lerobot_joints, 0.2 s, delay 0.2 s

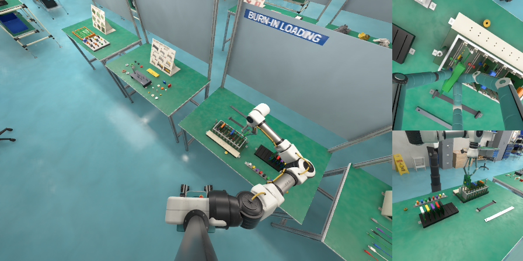R joints 61 62 -60 106 78 -98 -10, 544 -382 243, 0 0 -100, 64 77 0, 7, tips 0 -17 199, 2 4 198, -7 4 197. Torso joints 491. Base. Camera 42 -8 1197, 47 2 -88, 3 -100 -1
{"j1.pos": 61.2, "j2.pos": 61.9, "j3.pos": -59.6, "j4.pos": 106.2, "j5.pos": 78.4, "j6.pos": -97.8, "j7.pos": -10.4, "grip.pos": 4, "thumb_x.pos": 0.0, "thumb_y.pos": -17.1, "thumb_z.pos": 198.9, "index_x.pos": 2.3, "index_y.pos": 4.0, "index_z.pos": 198.5, "middle_x.pos": -6.7, "middle_y.pos": 3.6, "middle_z.pos": 197.1, "t1.pos": 490.5, "forward.pos": 0.0, "left.pos": 0.0, "turn_left.pos": 0.0}

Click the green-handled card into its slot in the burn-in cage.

{"j1.pos": 60.0, "j2.pos": 60.7, "j3.pos": -61.4, "j4.pos": 106.2, "j5.pos": 75.3, "j6.pos": -97.3, "j7.pos": -12.5, "grip.pos": 9, "thumb_x.pos": 0.0, "thumb_y.pos": 6.6, "thumb_z.pos": 190.5, "index_x.pos": -13.8, "index_y.pos": -19.8, "index_z.pos": 186.5, "middle_x.pos": 8.3, "middle_y.pos": -10.3, "middle_z.pos": 189.0, "t1.pos": 490.5, "forward.pos": 0.0, "left.pos": 0.1, "turn_left.pos": 0.0}
